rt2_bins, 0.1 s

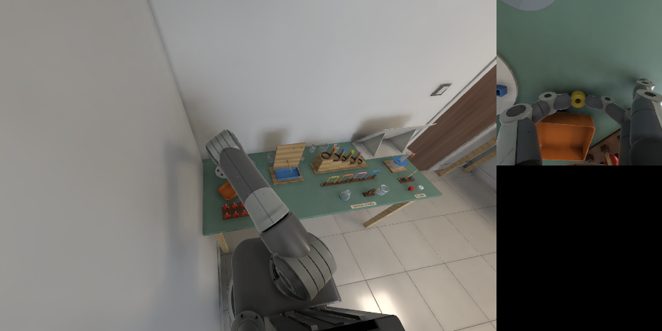R 626 108 12, -3 -3 -100, -73 -69 5, 20, tips 0 -25 157, 30 106 172, 0 19 160, -30 106 171. Base. Camera 15 146 998, 61 -9 -79, -14 -99 0

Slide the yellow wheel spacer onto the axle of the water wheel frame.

0 127 127 137 128 127 130 245 128 128 128 128 128 128 128 128 128 128 128 128 128 128 128
